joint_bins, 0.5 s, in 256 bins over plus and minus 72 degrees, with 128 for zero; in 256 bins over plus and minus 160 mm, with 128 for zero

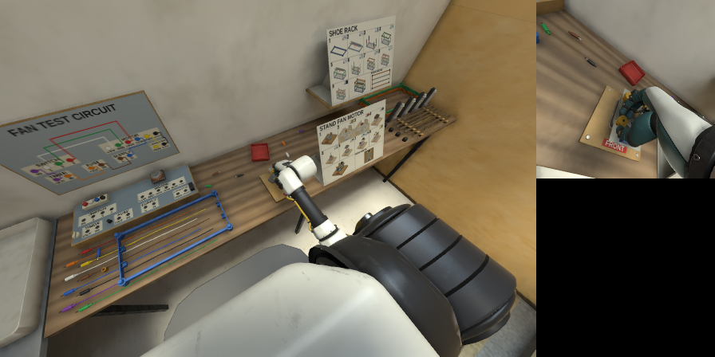R joints -5 16 110 10 -68 12, 422 -307 895, 0 1 -100, 100 -10 0, 22, tips 15 29 124, 24 66 125, 6 65 124, -9 41 61, -22 40 55. Torso joints 459. Base. Head -29 55. Camera 53 -36 1553, 50 -28 -82, -49 -87 0

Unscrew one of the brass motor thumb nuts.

128 128 128 128 128 128 50 128 130 129 128 126 129 128 125 128 128 128 130 128 127 132 128 128 128 128 128 128
